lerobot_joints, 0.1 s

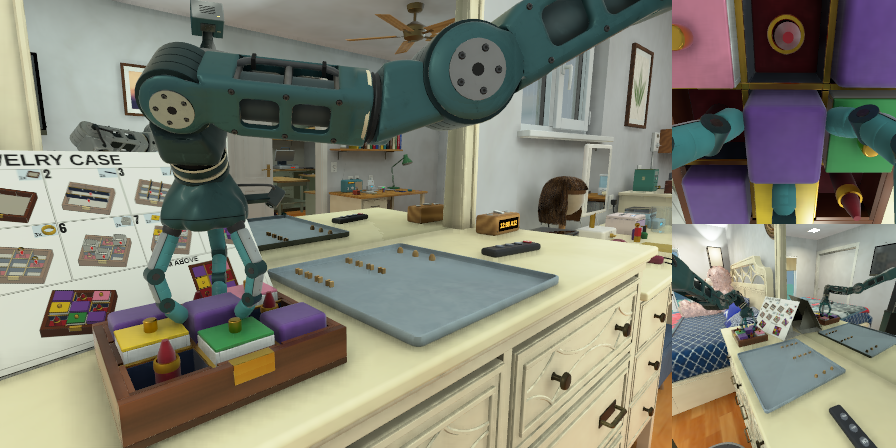R joints -59 53 42 -40 -93 -95, 426 446 78, -1 -1 -100, -88 48 0, 61, tips 0 -39 152, 34 20 152, -33 19 152. Torso joints 811. Base. Camera -12 586 238, 79 -59 -15, -60 -80 -2
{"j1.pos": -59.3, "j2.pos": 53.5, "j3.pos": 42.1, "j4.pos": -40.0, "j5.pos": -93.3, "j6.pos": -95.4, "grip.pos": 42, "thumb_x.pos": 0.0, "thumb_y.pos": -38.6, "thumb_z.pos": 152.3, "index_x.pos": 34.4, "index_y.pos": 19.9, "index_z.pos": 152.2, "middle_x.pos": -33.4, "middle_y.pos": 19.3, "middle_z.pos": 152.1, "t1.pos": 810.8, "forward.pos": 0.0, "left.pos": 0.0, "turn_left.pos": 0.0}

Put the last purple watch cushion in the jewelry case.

{"j1.pos": -59.4, "j2.pos": 53.5, "j3.pos": 42.8, "j4.pos": -40.0, "j5.pos": -93.9, "j6.pos": -95.9, "grip.pos": 43, "thumb_x.pos": 0.0, "thumb_y.pos": -40.0, "thumb_z.pos": 152.4, "index_x.pos": 35.0, "index_y.pos": 20.1, "index_z.pos": 152.3, "middle_x.pos": -34.2, "middle_y.pos": 19.6, "middle_z.pos": 152.1, "t1.pos": 810.9, "forward.pos": 0.1, "left.pos": 0.0, "turn_left.pos": 0.0}
